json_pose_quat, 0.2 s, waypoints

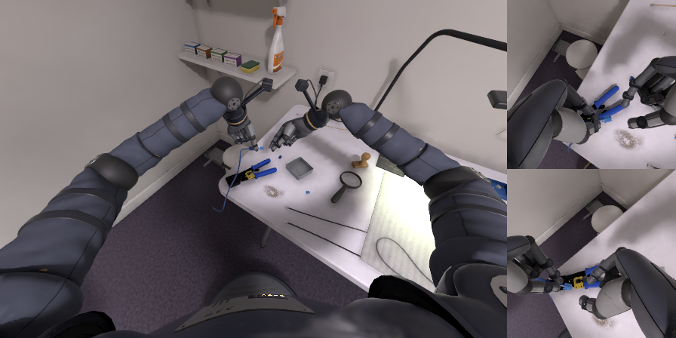R 539 -118 912, -35 70 -62, 88 1 -48, 11, tips 15 28 125, 15 65 126, 6 44 75, -10 40 66, -21 39 60. L 537 -54 917, -31 -38 -87, -90 -18 40, 0, tips 15 -40 124, 17 -51 126, 7 -45 63, -10 -43 56, -22 -42 51. Base. Head -6 52. Camera 125 -8 1319, 62 -6 -78, -10 -100 0
{"right": {"position": [0.539, -0.118, 0.912], "rotation": [0.424, -0.696, -0.571, -0.094], "gripper": 0.011, "thumb": [0.015, 0.028, 0.125], "index": [0.015, 0.065, 0.126], "middle": [0.006, 0.044, 0.075], "ring": [-0.010, 0.040, 0.066], "little": [-0.021, 0.039, 0.060]}, "left": {"position": [0.537, -0.054, 0.917], "rotation": [0.254, 0.770, -0.586, -0.008], "gripper": 0.000, "thumb": [0.015, -0.040, 0.124], "index": [0.017, -0.051, 0.126], "middle": [0.007, -0.045, 0.063], "ring": [-0.010, -0.043, 0.056], "little": [-0.022, -0.042, 0.051]}, "base": [0.000, 0.000, 0.000], "head": [-0.099, 0.902]}

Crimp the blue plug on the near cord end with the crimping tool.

{"right": {"position": [0.539, -0.115, 0.910], "rotation": [0.431, -0.700, -0.562, -0.091], "thumb": [0.015, 0.029, 0.125], "ring": [-0.010, 0.041, 0.066], "little": [-0.020, 0.039, 0.059]}, "left": {"position": [0.538, -0.056, 0.918], "rotation": [0.266, 0.772, -0.576, -0.007], "gripper": 0.001, "thumb": [0.018, -0.057, 0.117], "index": [0.021, -0.032, 0.117], "little": [-0.021, -0.041, 0.052]}, "base": [0.000, 0.000, -0.001]}
